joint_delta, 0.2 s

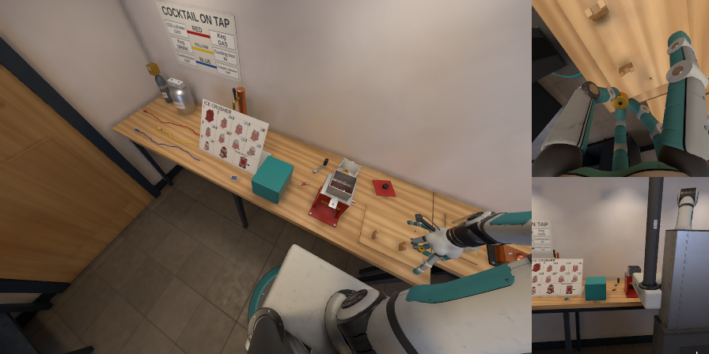R joints 31 23 123 0 34 47, 431 -224 119, 0 0 -100, 20 -98 0, 19, tips 0 -17 145, 96 -31 142, 10 14 146, -10 14 146, -93 -30 144. Torso joints 706. Base. Camera 3 220 840, 48 28 -83, 50 -87 0

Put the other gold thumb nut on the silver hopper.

R454411529504564568485t500530477i496502502m482476480r517475478l503501501 B500500500
